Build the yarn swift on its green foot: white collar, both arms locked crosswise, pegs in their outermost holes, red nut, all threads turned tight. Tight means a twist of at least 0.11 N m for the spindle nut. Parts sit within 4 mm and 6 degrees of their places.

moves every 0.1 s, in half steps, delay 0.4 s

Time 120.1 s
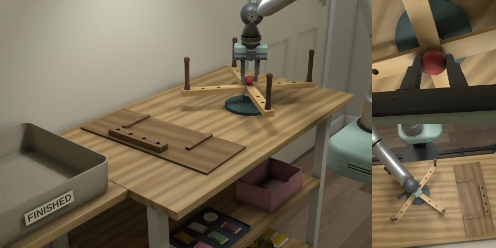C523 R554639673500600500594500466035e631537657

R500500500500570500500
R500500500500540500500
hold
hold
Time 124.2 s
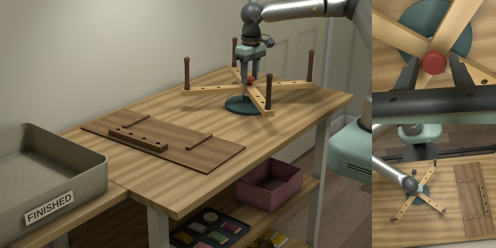C523 R554639673500600500428500431047e644578684

R500502500500590500500
R500502500500602500500
R500502500500604500500e497470489
R500502500500604500500
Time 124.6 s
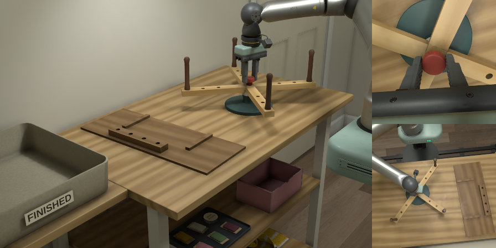C523 R554639673500600500407500462035e643575683

R500502500500606500500
R500502500500606500500
R500502500500604500500e496470485
R500502500500604500500
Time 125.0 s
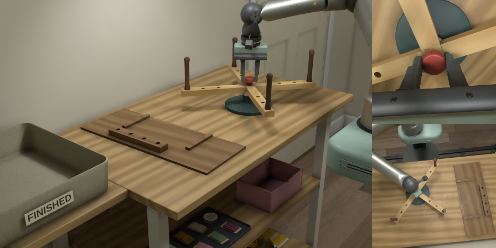C523 R554639673500600500405500530035e643568681

R500502500500604500500
R500502500500606500500
R500502500500606500500e490464476
R500502500500604500500
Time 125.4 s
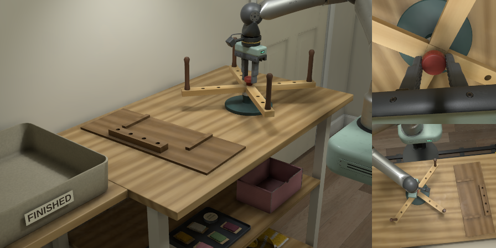C523 R554639673500600500454500589035e642561677

R500502500500604500500
R500502500500604500500e484464473
R500502500500604500500
R500502500500604500500
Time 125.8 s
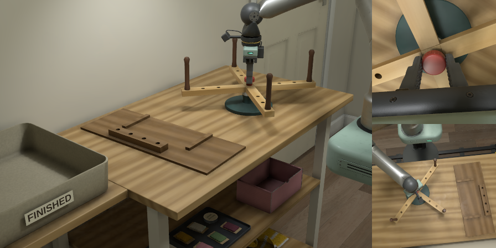C523 R554639673500600500541500591035e639552671

R500502500500606500500
R500502500500606500500e481472471
R500502500500604500500
R500502500500604500500
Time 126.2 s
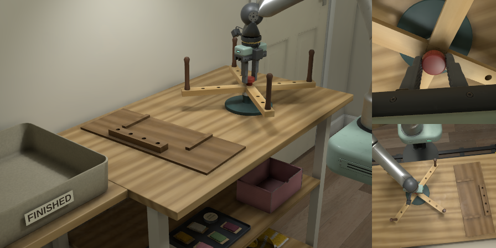C523 R554639673500600500590500544035e636544664

R500502500500604500500
R500500500500606500500
R500500500500604500500
R500500500500592500500e481486476
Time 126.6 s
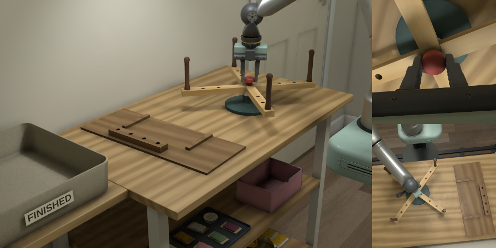C523 R554639673500600500591500458035e632537657

R500500500500574500500
R500500500500542500500
R499500499500516500500
hold
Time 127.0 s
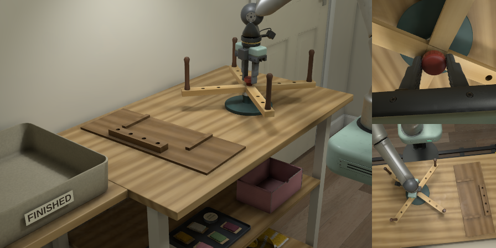C523 R554640673500600500541500409036e627533650

hold
R500500500500500500525
hold
hold
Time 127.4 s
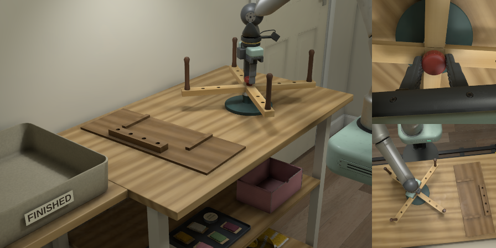C523 R554640673500600500530500405035e626532649

hold
R500496500
R500482500
R500462500
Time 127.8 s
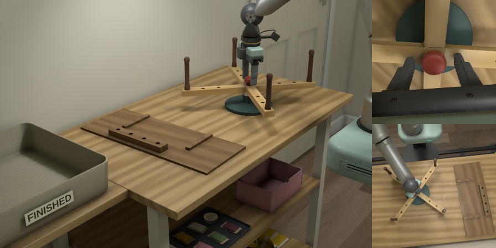C523 R554640673500600500530500405060e626532649

R504440496
R511426491
R522418480
R534416471
R539424465e540462436
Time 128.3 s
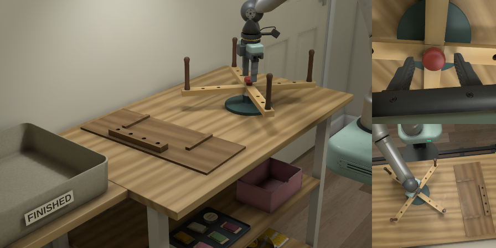C523 R554632672500600500530500405060e628529645

R536438466e542474451
R529458476e533484468
R518472484e524494484
R507488493
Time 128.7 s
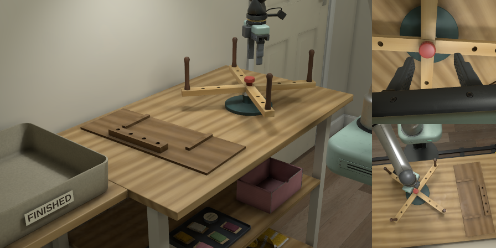C523 R560614667499600501530501405060e636520632

R503496497
R500500500499500499500
hold
hold
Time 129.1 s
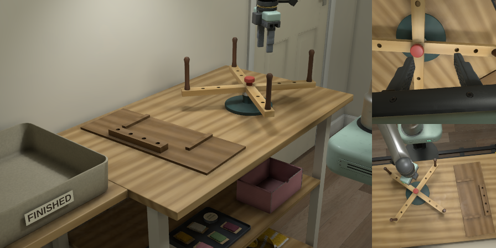C523 R565607663500600501530501405060e642518627

hold
hold
R500500500
hold
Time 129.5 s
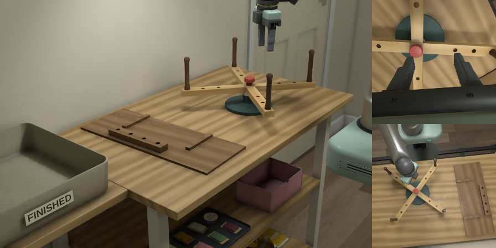C523 R565607663500600500530500405060e642518627

hold
hold
hold
hold
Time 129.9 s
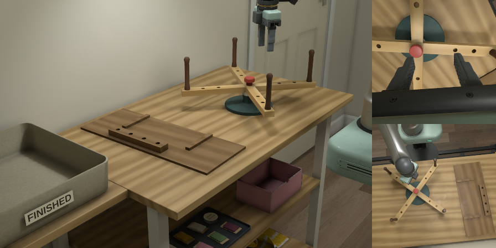C523 R565607663500600500530500405060e642518627

hold
hold
hold
hold
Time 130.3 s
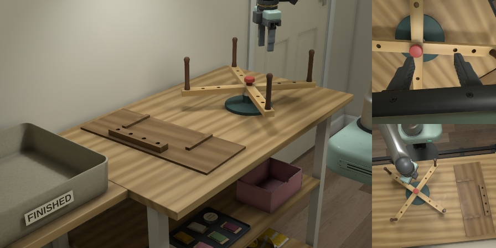C523 R565607663500600500530500405060e642518627

done
